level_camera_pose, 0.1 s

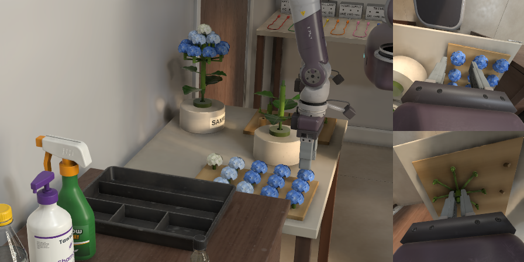R 362 688 1880, 1 100 0, -31 0 -95, 15. L 288 643 1443, 0 100 0, -34 0 -94, 54. Base. Camera 1446, 1 37 93, 100 -2 0
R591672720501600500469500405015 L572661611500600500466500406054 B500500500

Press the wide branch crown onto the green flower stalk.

R590671720501600500469500405000
